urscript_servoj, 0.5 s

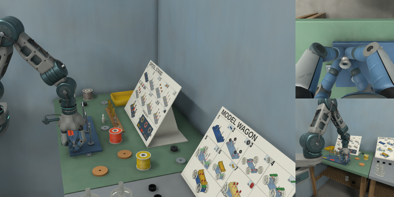R joints 42 -40 20 127 -1 32 -58, 496 -114 834, 2 2 -100, 54 84 3, 8, tips 0 -13 156, 13 0 156, 0 14 156, -13 0 156. Torso joints 571. Base. Camera 699 -1315 1544, 8 92 -39, 100 -9 0
servoj([0.7369, -0.7038, 0.3511, 2.2176, -0.0257, 0.5558, -1.0171])
rq_move(243)
set_thumb([0.000, -0.013, 0.156])
set_index([0.013, 0.000, 0.156])
set_middle([0.000, 0.014, 0.156])
set_ring([-0.013, 0.000, 0.156])
set_torso([0.571])
set_base([0.000, 0.000, 0.0000])

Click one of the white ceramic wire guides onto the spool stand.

servoj([0.7358, -0.7030, 0.3420, 2.2176, -0.0255, 0.5681, -1.0167])
rq_move(239)
set_thumb([0.000, -0.015, 0.157])
set_index([0.016, 0.000, 0.156])
set_middle([0.000, 0.016, 0.157])
set_ring([-0.016, 0.000, 0.156])
set_base([0.000, 0.000, 0.0001])
